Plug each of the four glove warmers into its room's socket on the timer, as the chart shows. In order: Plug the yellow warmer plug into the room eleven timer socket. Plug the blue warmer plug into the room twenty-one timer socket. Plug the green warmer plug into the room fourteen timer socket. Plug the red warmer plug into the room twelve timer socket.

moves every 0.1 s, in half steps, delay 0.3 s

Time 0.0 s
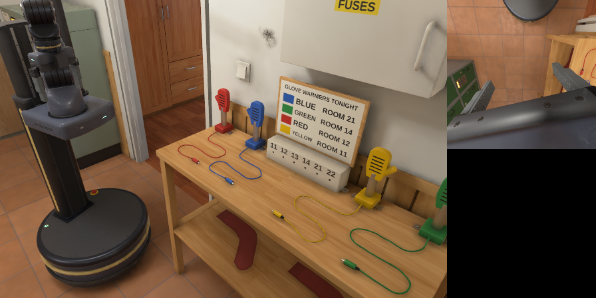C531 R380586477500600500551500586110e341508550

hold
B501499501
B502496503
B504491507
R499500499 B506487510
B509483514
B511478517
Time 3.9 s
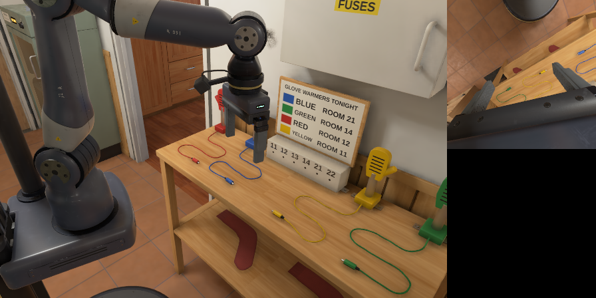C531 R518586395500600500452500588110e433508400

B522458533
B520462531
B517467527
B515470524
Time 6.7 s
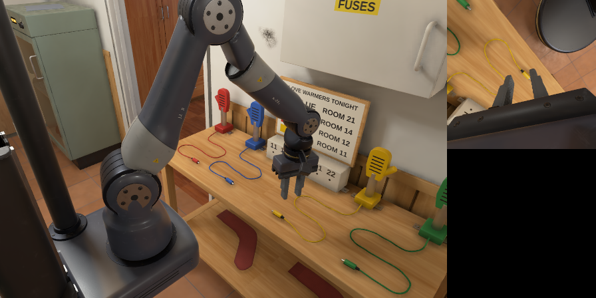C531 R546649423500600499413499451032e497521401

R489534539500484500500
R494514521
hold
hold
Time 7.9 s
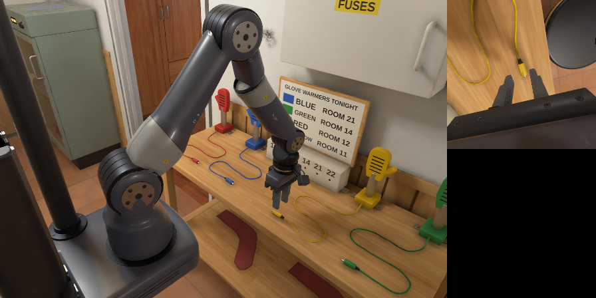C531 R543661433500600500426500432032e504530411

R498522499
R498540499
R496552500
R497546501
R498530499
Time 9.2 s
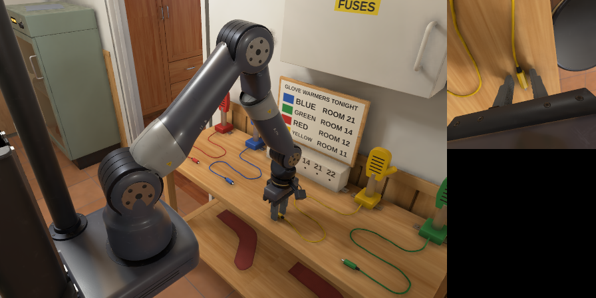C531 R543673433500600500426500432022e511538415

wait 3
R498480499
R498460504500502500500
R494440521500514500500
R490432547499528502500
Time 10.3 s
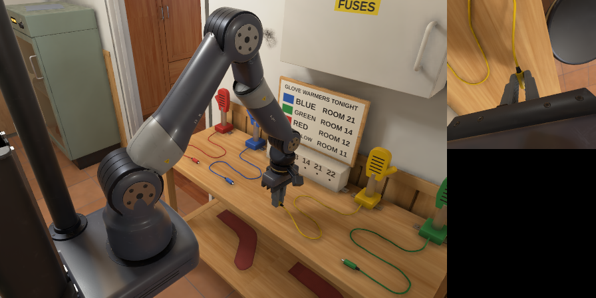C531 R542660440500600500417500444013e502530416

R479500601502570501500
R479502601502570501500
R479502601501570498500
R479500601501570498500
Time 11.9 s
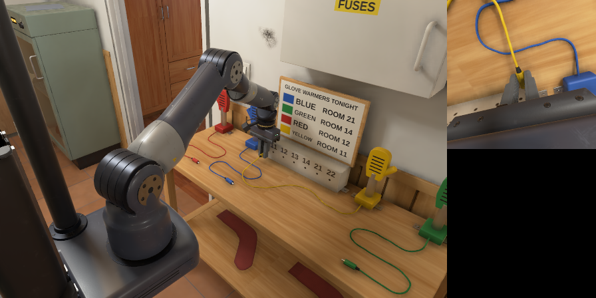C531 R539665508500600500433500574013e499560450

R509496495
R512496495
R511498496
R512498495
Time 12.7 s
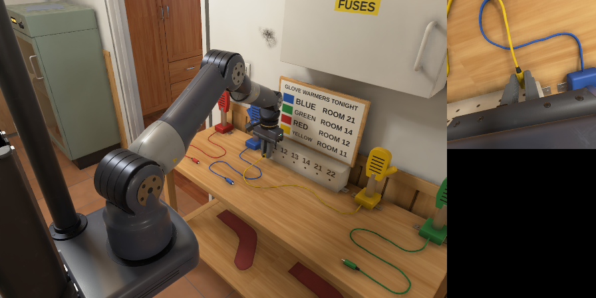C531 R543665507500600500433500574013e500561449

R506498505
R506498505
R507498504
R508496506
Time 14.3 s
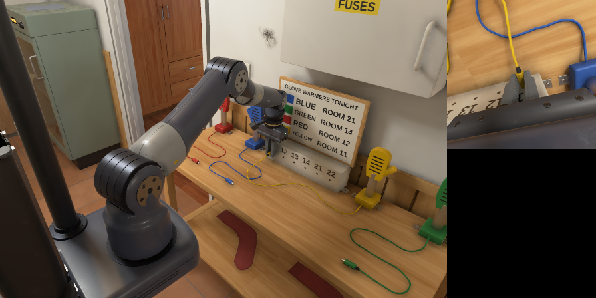C531 R547665510500600500433500574013e502565450

hold
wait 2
R499498497500500500519
hold
hold
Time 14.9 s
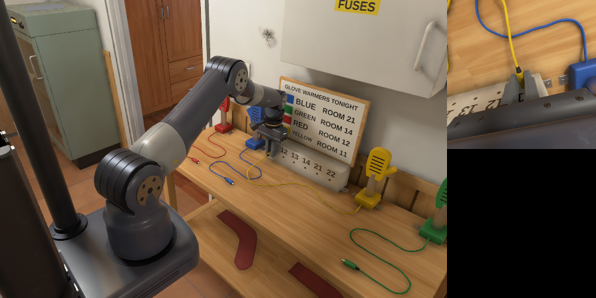C531 R547665510500600500433500574013e502565450

hold
hold
hold
R494478495
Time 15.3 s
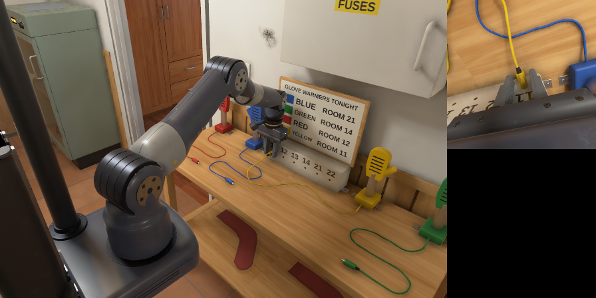C531 R547665510500600500433500574032e502565450

R484458488500502500500
R463450471500516500500
R444458455500532500500
R438472449500552500500
R443490454500566500500
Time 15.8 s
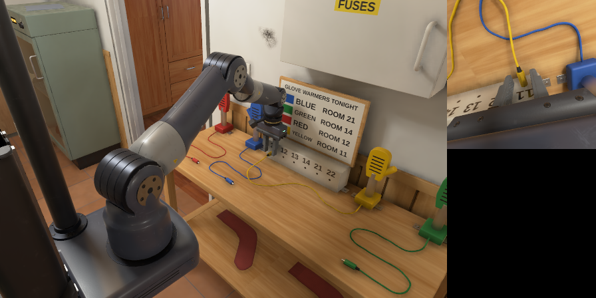C531 R544660508500600500435500576032e499557448

R445502457500572500500
R443502456500574500500
R444500455499574502500
R446500456499574502500
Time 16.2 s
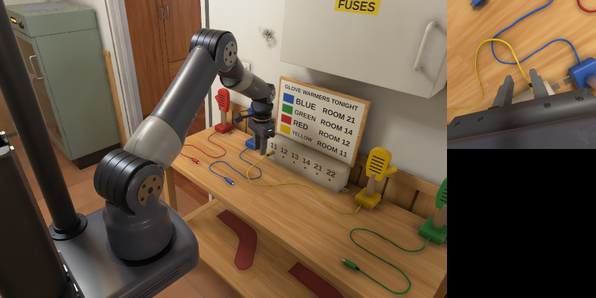C531 R532655498501600500470500595032e493543442

R445504457500574500500
R445508457500574500500
R445512457500572500500
R449516459500566500500
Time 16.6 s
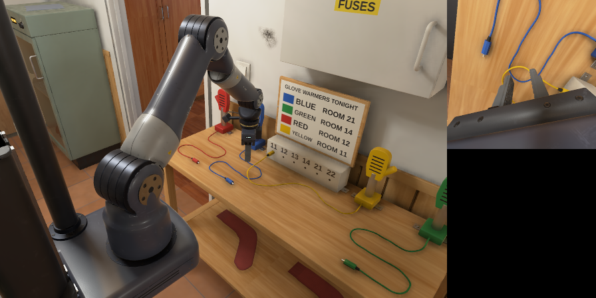C531 R520656489500600500525500597032e487536439

R457520465500546500500
R469520473500526500500
R483512485
hold
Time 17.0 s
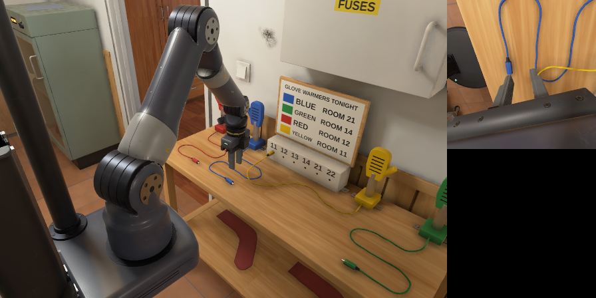C531 R509659481500600500569500572032e483532437

R499500497
hold
hold
R500508500500504500500
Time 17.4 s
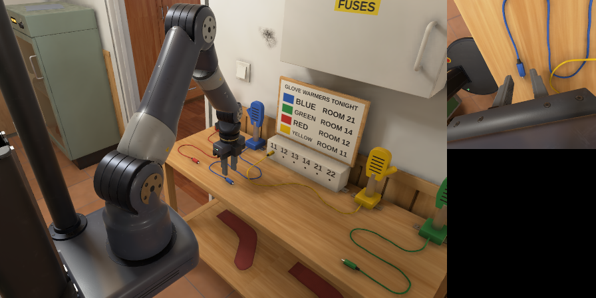C531 R505662478500600500574500567032e482532437

R498520499500506500500
R499536497500506500500
R500544496502506501500
R499538497502504501500
R499526497500502500500
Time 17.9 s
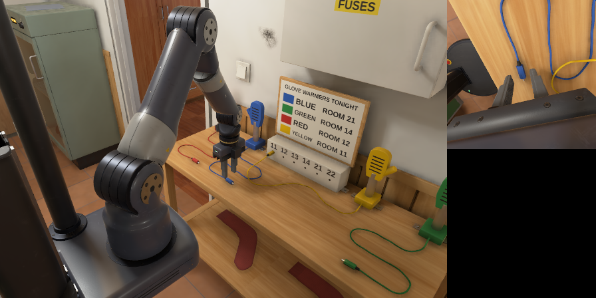C531 R505666478500600500576500565032e484535440

R499512497
hold
hold
R499498497500500500468
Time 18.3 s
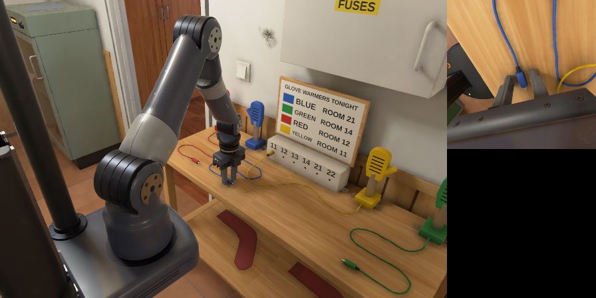C531 R505673478500600500577500563032e486539443

hold
hold
hold
hold
hold
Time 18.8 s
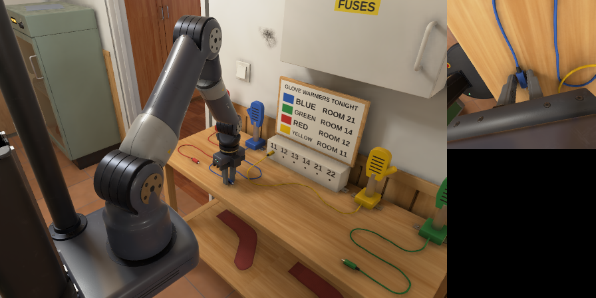C531 R505673478500600500577500563014e486539443

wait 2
R500482500
R504460497500498500500
R522438491500484500500
R543432485500468500500
R568452480502450501500
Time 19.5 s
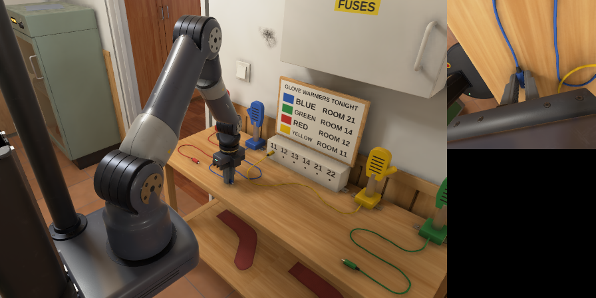C531 R505670478500600500577500563013e485536441

R584480475500436500500
R591496474500432500500
R591500474500432500500
R594500473501430498500
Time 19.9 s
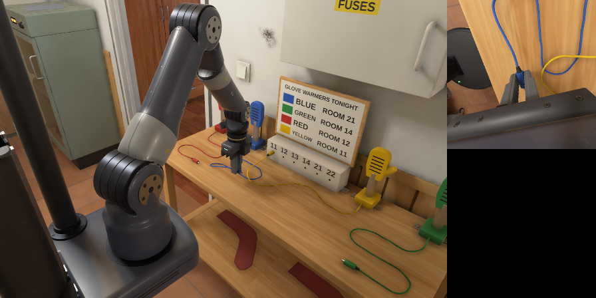C531 R519659474500600500550500586013e489532433

R594500473501428498500
R591500474500430500500
R593500474500430500500
R593502479501430498500
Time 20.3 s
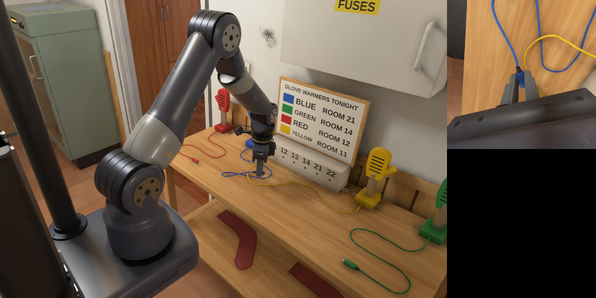C531 R539659469500600500501500600013e499536429

R594506486501430498500
R593514506501440498500
R586522525501454498500
R565520532500474500500
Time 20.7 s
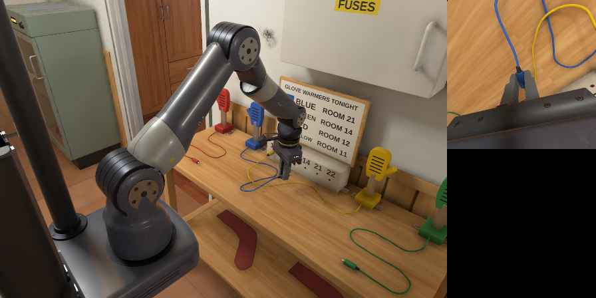C531 R557660465500600500456500590013e510544426

R539514526
R515506514
R504500504501500498500
R500498500
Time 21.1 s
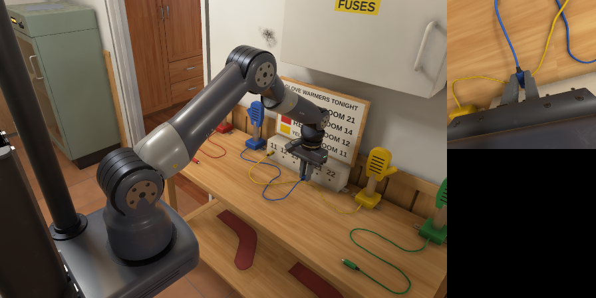C531 R574664470499600500433499574013e517557429

hold
hold
R504498497
R507500495
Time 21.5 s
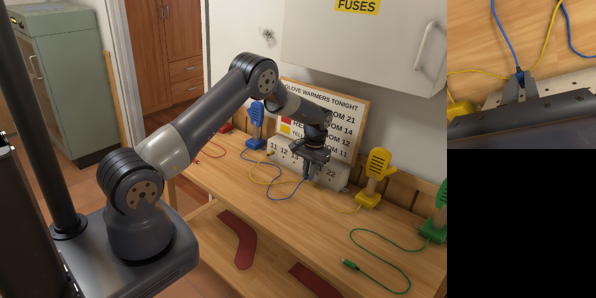C531 R574665471500600500433500574013e518558430

R510500494
R510500494
R510498494
R510498498
R507498504
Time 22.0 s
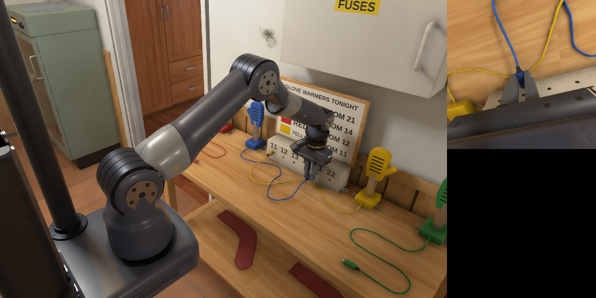C531 R576665470500600500433500574013e519559429

R506498505
R506498505
R506498505
R508500506
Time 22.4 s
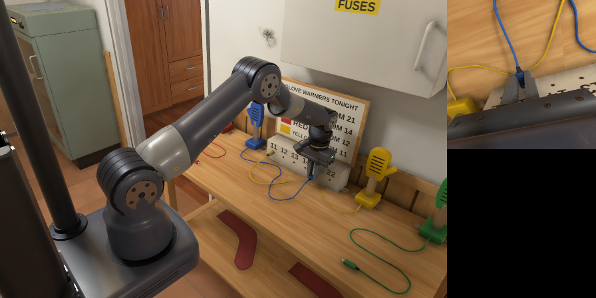C531 R578665471500600500433500574013e520561429

R510500507
R512502508
R513502511
R514502512
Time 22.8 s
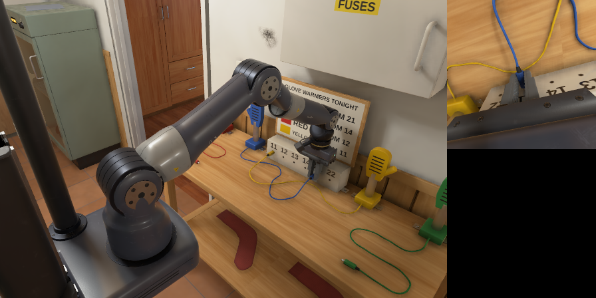C531 R579665472499600500433499574013e520563430

hold
R510502507502500496500
R506502505
R504502502
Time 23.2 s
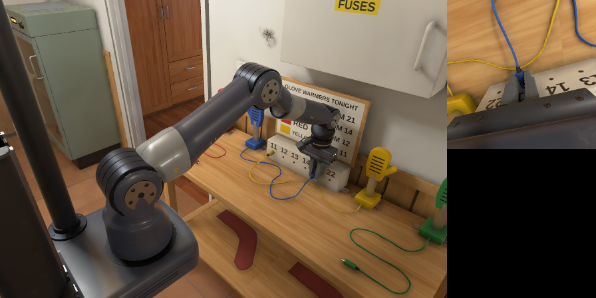C531 R580665473499600499433499574013e521565430

R501500498
hold
hold
R499500497
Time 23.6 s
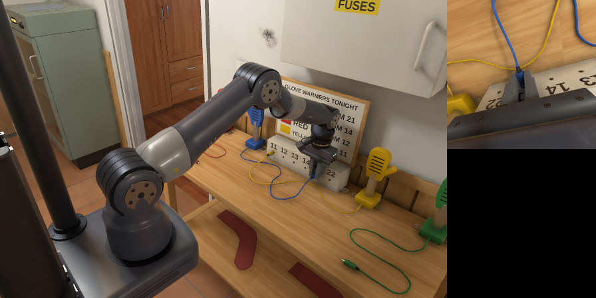C531 R580665473500600500433500574013e520563430

R497500496
hold
R496500496
hold
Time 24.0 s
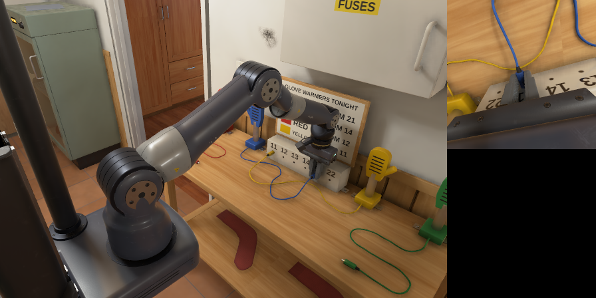C531 R580665473500600500433500574013e520563430

hold
R499498497500500500500
hold
hold
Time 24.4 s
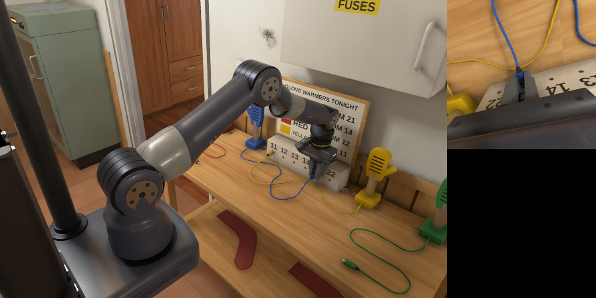C531 R580665473501600501433500574013e520562430

hold
hold
hold
hold
hold
R499498497500500500519
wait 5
